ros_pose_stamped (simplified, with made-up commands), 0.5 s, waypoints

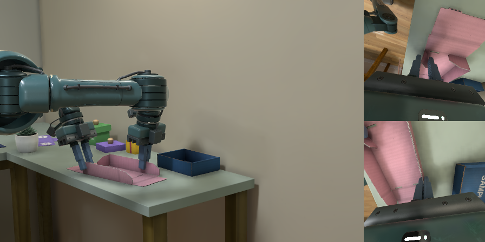R 528 -104 28, -2 15 -99, 100 9 -1, 1. L 411 13 28, 3 -42 -91, 100 8 0, 19. Base. Camera -577 -1406 458, 68 71 -18, 72 -70 -1
right_pose: {position: {x: 0.5278, y: -0.1042, z: 0.0276}, orientation: {x: -0.672, y: -0.737, z: -0.048, w: 0.060}}
right_gripper: {position: 0.0008}
left_pose: {position: {x: 0.4109, y: 0.0130, z: 0.0283}, orientation: {x: 0.662, y: 0.718, z: -0.145, w: 0.158}}
left_gripper: {position: 0.0191}
base: {forward: 0.0000, left: 0.0000, turn_left: 0.000}

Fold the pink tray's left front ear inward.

right_pose: {position: {x: 0.5277, y: -0.1039, z: 0.0256}, orientation: {x: -0.671, y: -0.737, z: -0.049, w: 0.061}}
right_gripper: {position: 0.0000}
left_pose: {position: {x: 0.4116, y: 0.0075, z: 0.0276}, orientation: {x: 0.662, y: 0.719, z: -0.146, w: 0.156}}
left_gripper: {position: 0.0047}
